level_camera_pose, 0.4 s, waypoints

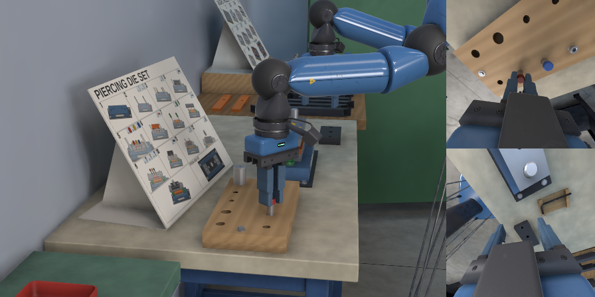R 250 381 1724, 0 100 0, -88 0 47, 70. L 87 446 1191, 0 100 0, 77 0 64, 17. Base. Camera 513, 0 28 96, 100 1 0
R562595681500600500412500547070 L522611548500600500577500564017 B500500500

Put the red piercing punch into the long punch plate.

L522600550500600500577500563001
